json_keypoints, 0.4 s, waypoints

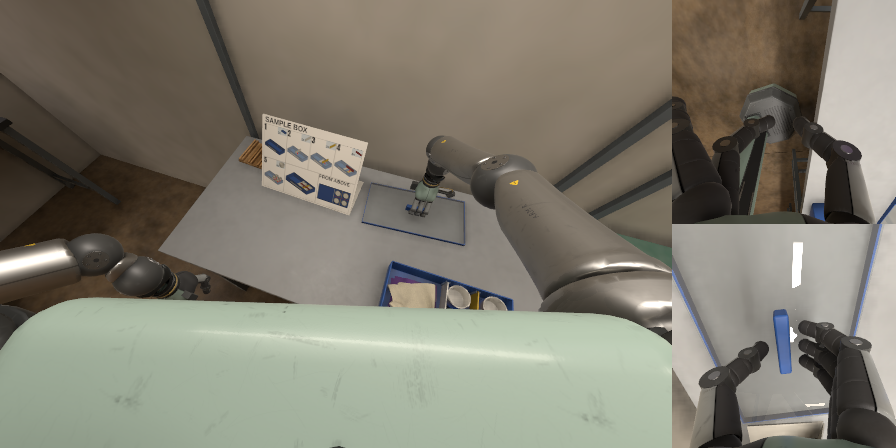R 627 -312 45, -7 1 -100, -97 22 7, 34, tips 0 -27 145, 23 25 147, 0 25 147, -23 25 147. L 232 397 146, 1 0 -100, 93 -37 1, 20, tips 0 20 145, 23 -102 129, 0 -18 147, -23 -103 129. Base. Camera 120 3 824, 47 1 -88, 3 -100 0
{"right": {"points": [634.8, -313.2, 164.6, 652.9, -317.6, 43.0, 600.2, -305.4, 46.8], "thumb": [0.0, -27.2, 144.8], "index": [23.0, 25.1, 146.8], "middle": [0.0, 24.7, 146.6], "ring": [-23.0, 24.9, 146.8]}, "left": {"points": [230.6, 397.3, 265.9, 250.4, 389.7, 146.1, 213.2, 404.6, 145.8], "thumb": [0.0, 19.9, 145.0], "index": [23.0, -102.5, 129.1], "middle": [0.0, -17.9, 146.6], "ring": [-23.0, -102.7, 128.9]}, "base": [0.0, 0.0, 0.000]}

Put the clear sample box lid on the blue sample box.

{"right": {"points": [634.8, -312.3, 154.1, 654.0, -316.9, 32.6, 600.9, -304.7, 36.1], "thumb": [0.0, -27.2, 144.9], "index": [23.0, 24.7, 146.5], "middle": [0.0, 24.9, 146.1], "ring": [-23.0, 24.7, 146.1]}, "left": {"points": [230.6, 397.5, 265.8, 250.5, 389.8, 146.1, 213.1, 404.8, 145.6], "thumb": [0.0, 20.6, 144.8], "index": [23.0, -103.0, 129.5], "middle": [0.0, -18.0, 146.5], "ring": [-23.0, -102.7, 128.8]}, "base": [0.0, 0.2, 0.000]}
